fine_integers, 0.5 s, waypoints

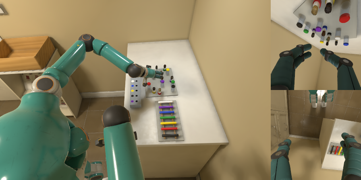R 336 -79 1079, 0 0 -100, 0 100 0, 126, tips 0 -75 146, 12 74 147, -12 74 147. L 605 411 962, 67 40 -63, -63 75 -19, 22, tips 0 20 145, 12 -19 146, -12 -19 146. Base. Camera 367 -309 1670, 8 66 -75, 98 -20 -7
33638,-7889,107942,6,-31388,51,12610,0,-7490,14558,1152,7364,14674,-1151,7364,14674,60468,41124,96154,-8696,20800,1543,2172,0,1985,14508,1151,-1897,14618,-1151,-1898,14619,0,0,0

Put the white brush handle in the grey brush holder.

33648,-7901,107946,5,-31384,35,12610,0,-7487,14560,1152,7360,14675,-1152,7360,14675,62874,36452,96380,-16971,17716,1494,2208,0,2008,14491,1152,-1927,14628,-1152,-1928,14628,-6,19,-1
